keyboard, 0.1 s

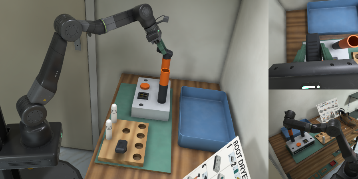R 182 569 1242, 55 83 -7, -13 0 -99, 41. Base. Camera 1673, 3 55 83, 100 -5 0

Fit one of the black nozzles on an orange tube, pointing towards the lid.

> x9
